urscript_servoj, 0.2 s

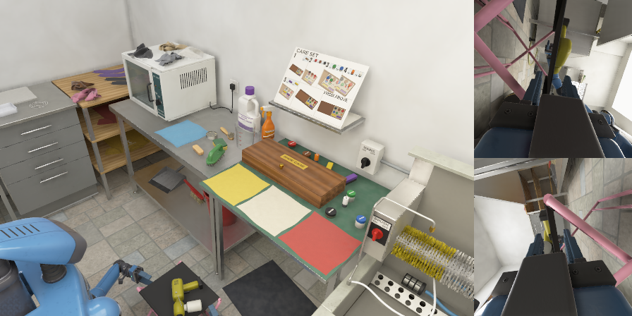R joints 23 25 45 88 -96 -20, 581 -186 288, 29 96 0, 0 0 -100, 42. L joints 34 2 79 88 -104 -10, 448 200 292, 33 -94 0, 0 0 100, 42. Torso joints 80. Base. Camera -55 -1025 1949, 58 59 -56, 71 -70 0
servoj([0.3989, 0.4361, 0.7895, 1.5358, -1.6669, -0.3445]) # right
rq_move(141) # right
servoj([0.5854, 0.0280, 1.3725, 1.5300, -1.8197, -0.1746]) # left
rq_move(141) # left
set_torso([0.080])
set_base([0.000, 0.000, 0.0000])

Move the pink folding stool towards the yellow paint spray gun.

servoj([0.3875, 0.4383, 0.7812, 1.5395, -1.6551, -0.3500]) # right
servoj([0.5704, 0.0266, 1.3670, 1.5308, -1.8034, -0.1810]) # left
set_base([0.000, 0.000, -0.0001])
